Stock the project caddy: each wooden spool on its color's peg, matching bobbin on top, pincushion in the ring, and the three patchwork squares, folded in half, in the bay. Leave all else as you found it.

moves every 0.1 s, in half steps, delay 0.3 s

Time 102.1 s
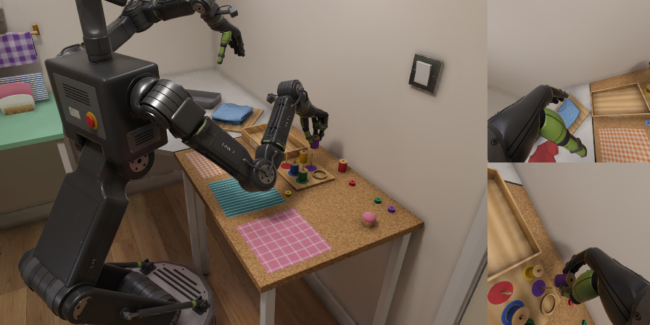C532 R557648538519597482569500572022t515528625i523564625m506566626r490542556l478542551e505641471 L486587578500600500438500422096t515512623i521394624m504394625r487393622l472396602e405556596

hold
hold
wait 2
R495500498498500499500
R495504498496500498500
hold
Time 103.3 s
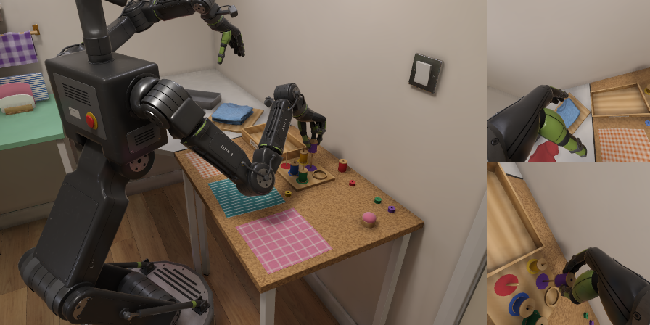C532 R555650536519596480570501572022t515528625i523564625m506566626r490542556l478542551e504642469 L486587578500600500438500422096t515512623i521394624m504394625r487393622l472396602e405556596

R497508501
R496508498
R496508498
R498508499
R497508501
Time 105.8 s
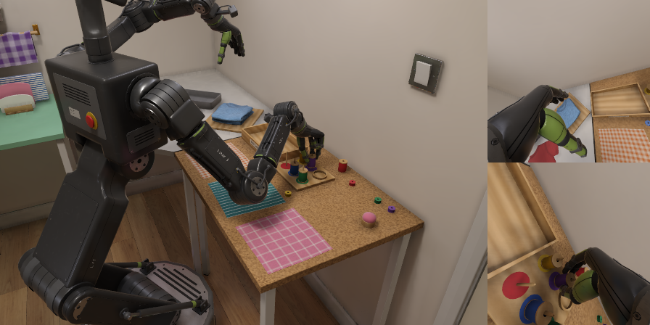C532 R555665536519596481570501572022t514528625i524563625m506566625r490543556l478542551e499647465 L486587578500600500438500422096t515512623i521394624m504394625r487393622l472396602e405556595

R498508499
hold
Rt502512497
R498498499
hold
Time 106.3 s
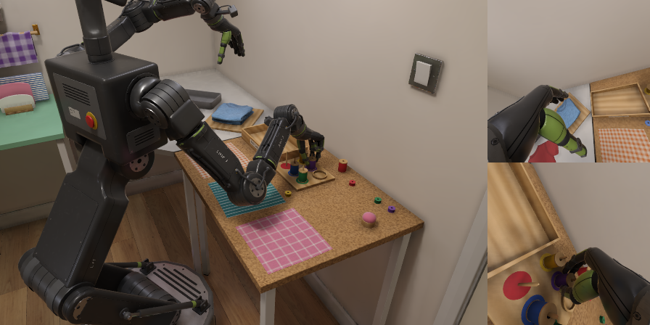C532 R555667536520596481570500572022t514528625i524563625m506566625r490543556l478542551e498647464 L486587578500600500438500422096t515512623i521394624m504394625r487393622l472396602e405556596

hold
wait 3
R496498500t501507498i499498499m500496498
Rt500501500i500499500m500499500
Rt500498500i500502500m500502500
Rt500496500i500504500m500504500
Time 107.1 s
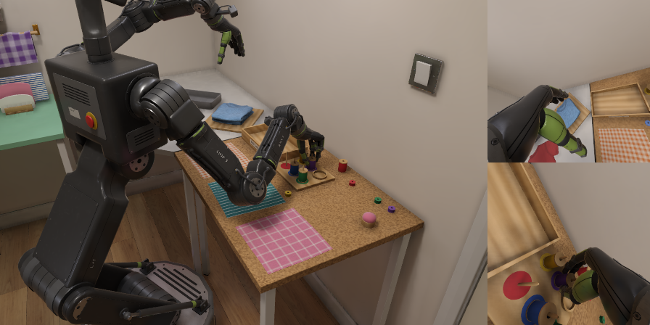C532 R556667536519596481570501572022t515528625i524563625m506566625r490543556l478542551e498647464 L486587578500600500438500422096t515512623i521394624m504394625r487393622l472396602e405556595

Rt500491500i500511500m500509500r500499502l500499502
Rt500490500i500512500m500510500r500498504
Rt500493500i500508500m500506500l500498505
Rt500498500r500499506l500499503
Rr500499505
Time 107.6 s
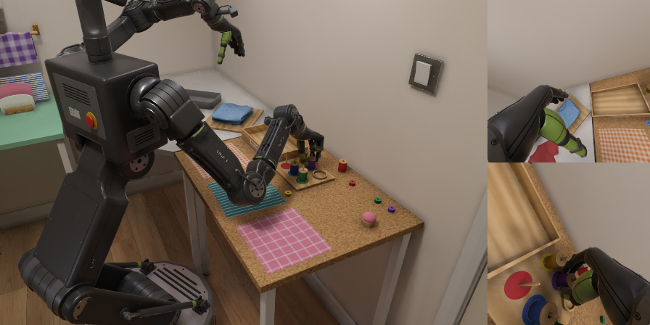C532 R555667536519596480570501572035t515521625i524571625m506573625r490542557l478541552e498647464 L486587578500600500438500422096t515512623i521394624m504394625r487393622l472396602e405556596

Rr500500504l501500502
Rr500500502
Rr500500502
Rl500500502
hold
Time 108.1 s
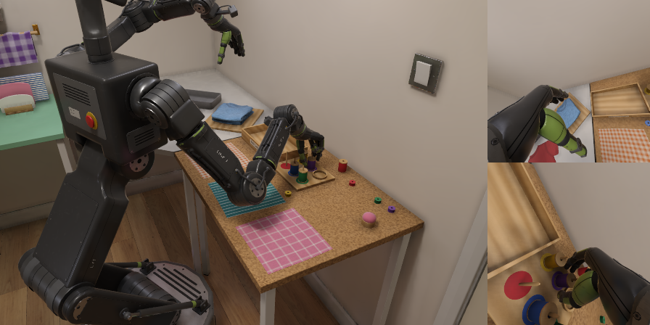C532 R555667536519596481570501572044t515517625i524576625m506577625r490540565l479540557e498647464 L486587578500600500438500422096t515512623i521394624m504394625r487393622l472396602e405556596

Rr500500501l500500502
hold
R498492499
R498484499
R498472499
R497462501
R497454501
R497452501
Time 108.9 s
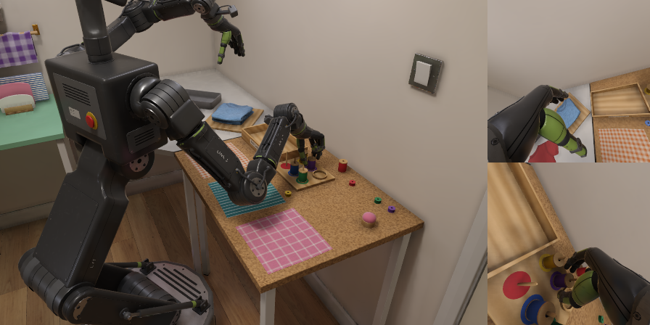C532 R555664536519596481570501572044t515517625i524576625m506577625r490540566l479540559e499647465 L486587578500600500438500422096t515512623i521394624m504394625r487393622l472396602e405556596

R498458499
R496466498
R496476500
R497488501
hold
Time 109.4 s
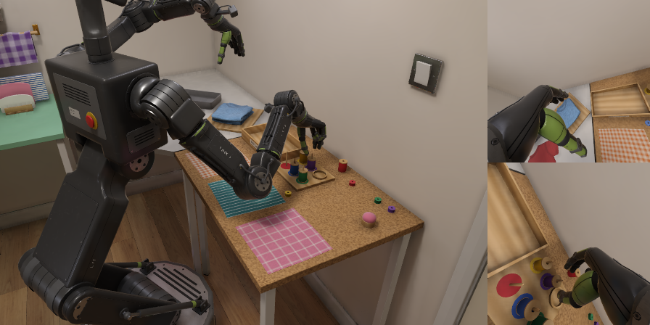C532 R555653536519596481570500572044t515517625i524576625m506577625r490540566l479540559e503644467 L486587578500600500438500422096t515512623i521394624m504394625r487393622l472396602e405556595

hold
hold
R501496498499496497500
R505496498499490497500
R508496497501482498500
R512496497501478498500
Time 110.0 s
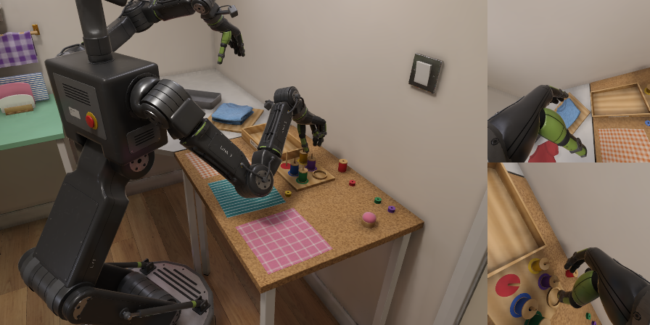C532 R555652536520596480569501572044t515517625i524576625m506577625r490540566l479540559e503643468 L486587578500600500438500422096t515512623i521394624m504394625r487393622l472396602e405556595

R517494497499474497500
R519494497499470497500
R519494497499470497500
R519494496499470497500
R519494496499468497500
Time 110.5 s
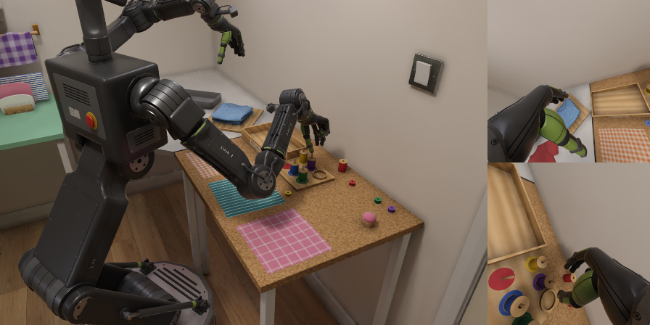C532 R560652536525595484554500584044t515517625i524576625m506577625r490540566l479540559e506640463 L486587578500600500438500422096t515512623i521394624m504394625r487393622l472396602e405556595

R519494496501468498500
R519494497501468498500
R519494496500468496500
R521496496500468496500
R528500497499470497500
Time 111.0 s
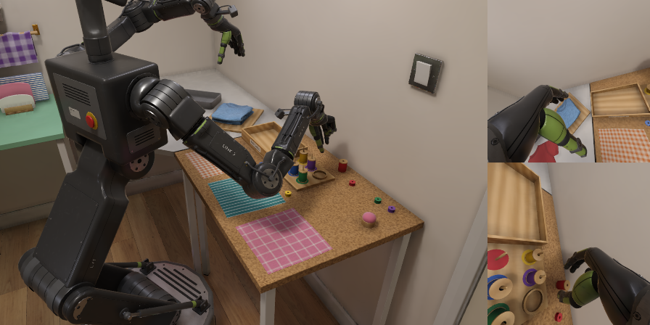C532 R566651535531595492527500596044t515517625i524576625m506577625r490540566l479540559e510636459 L486587578500600500438500422096t515512623i521394624m504394625r487393622l472396602e405556596

R534510498499470497500
R540516498502470496500
R538520497502472496500
R535518500500476496500
R526514501500482496500
